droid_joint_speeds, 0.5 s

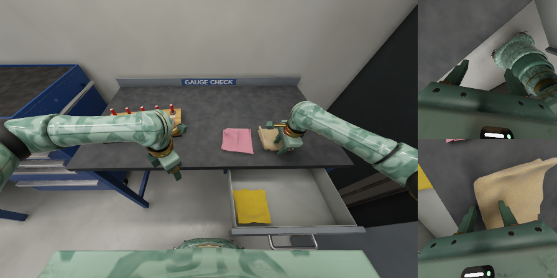R joints 58 52 -62 96 94 -100 -20, 503 -309 835, 9 0 -100, 100 1 9, 48. L joints 82 39 -90 124 108 -107 69, 372 132 896, 0 0 -100, -77 -64 0, 80. Torso joints 314. Base. Head 0 52. Camera 150 0 1343, 62 0 -79, 0 -100 0

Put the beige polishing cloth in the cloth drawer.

[0.01, -0.03, 0.00, -0.04, 0.00, 0.00, -0.02, 0.68, 0.00, 0.00, 0.00, 0.00, 0.00, 0.00, 0.00, 0.27, 0.000, 0.000, 0.000, 0.000, 0.00, 0.00]
